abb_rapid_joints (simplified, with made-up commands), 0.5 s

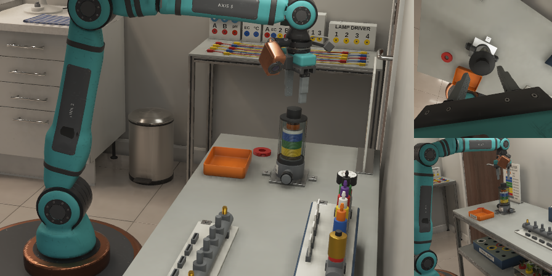R joints -18 6 89 0 85 150, 688 199 243, 0 0 -100, 74 -68 0, 62. Camera 1161 -1556 767, -36 87 -34, 92 39 2
MoveAbsJ [-17.7,5.7,88.8,0.0,85.1,150.4], v10, fine, tool0;
g_MoveTo 61.9;

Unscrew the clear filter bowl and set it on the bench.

MoveAbsJ [-17.8,5.7,93.2,-0.1,80.7,151.7], v100, fine, tool0;
